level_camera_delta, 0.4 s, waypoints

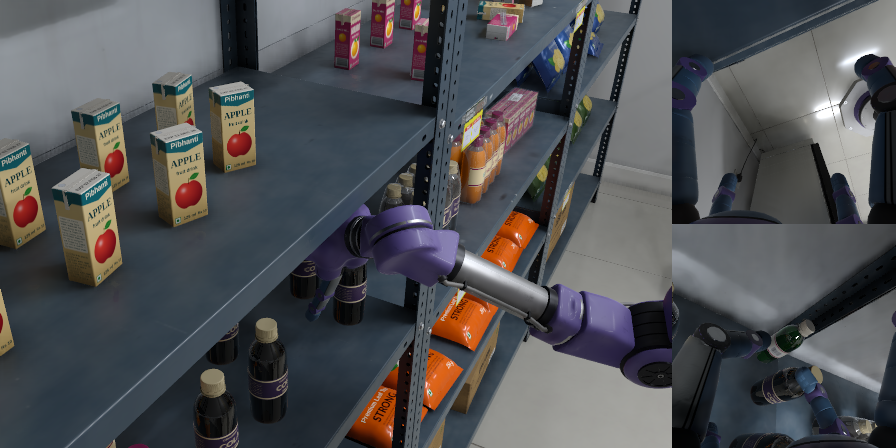R -67 623 1033, -63 37 69, 74 0 67, 48, tips 0 -34 179, 146 0 158, 0 33 178, -146 0 158. L -137 770 257, 0 100 0, 8 0 100, 195, tips 0 110 179, 110 0 179, 0 -110 179, -110 0 179. Camera 800, 1 51 86, 100 -2 0

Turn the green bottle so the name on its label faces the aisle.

R458502584500518500501t500500500i500500500m500500500r500500501 L500500500
